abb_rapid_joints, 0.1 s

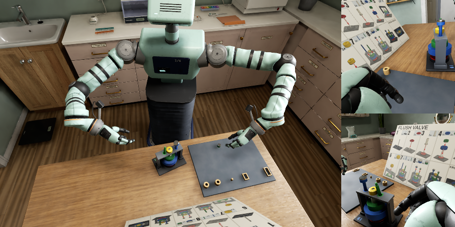R joints 64 56 -25 89 136 -85 39, 556 -140 161, -45 59 -67, 80 60 0, 21, tips 13 16 105, 13 63 105, 5 36 62. L joints 62 95 -58 105 149 -47 1, 508 280 87, -24 -51 -82, -90 43 -1, 17, tips 12 -19 104, 13 -60 105, 5 -36 63. Torso joints 149. Base. Camera 939 42 772, -64 -3 -77, -6 100 1
T_ROB_R: MoveAbsJ [63.9,56.2,-25.4,88.7,136.1,-85.1,39.1], vmax, fine, tool0;
T_ROB_R: g_MoveTo 20.8;
T_ROB_R: Set_thumb [12.7,16.4,104.8];
T_ROB_R: Set_index [12.7,63.0,105.3];
T_ROB_R: Set_middle [5.4,36.5,62.3];
T_ROB_L: MoveAbsJ [62.5,94.9,-57.8,104.9,149.3,-47.0,1.2], vmax, fine, tool0;
T_ROB_L: g_MoveTo 16.5;
T_ROB_L: Set_thumb [12.5,-19.1,104.4];
T_ROB_L: Set_index [13.1,-60.0,105.0];
T_ROB_L: Set_middle [5.2,-36.4,62.6];
Set_torso [149.1];
Set_base [0.0,0.0,0.0];

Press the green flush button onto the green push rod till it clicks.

T_ROB_R: g_MoveTo 21.1;
T_ROB_R: Set_thumb [12.5,16.4,104.8];
T_ROB_R: Set_index [12.7,63.4,104.8];
T_ROB_R: Set_middle [5.4,36.8,61.6];
T_ROB_L: MoveAbsJ [60.5,93.8,-58.1,105.1,148.3,-46.0,-0.8], vmax, fine, tool0;
T_ROB_L: g_MoveTo 16.6;
T_ROB_L: Set_thumb [12.6,-18.8,104.5];
T_ROB_L: Set_index [12.8,-60.1,105.3];
T_ROB_L: Set_middle [5.1,-36.4,62.9];
